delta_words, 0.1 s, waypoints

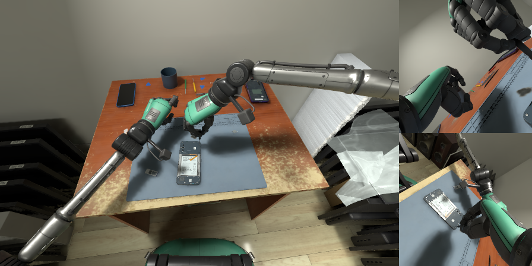R 1 412 311, 4 99 10, -98 6 -19, 0, tips 13 38 125, 21 48 122, 4 54 123, -9 33 67, -19 34 62. L -93 434 435, 26 63 73, -38 76 -52, 10, tips 17 -29 107, 18 -65 108, 6 -43 74, -10 -40 66, -21 -40 60. Base. Head 0 44. Camera 1258, 0 80 60, 100 0 0

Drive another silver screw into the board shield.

R cw 9 open 1t498508497i500499500m501494497r500500500l501500500 L left 1 away 1 close 1t500500500i500501500m500500500r500500499l499500499 B501500500 E500500
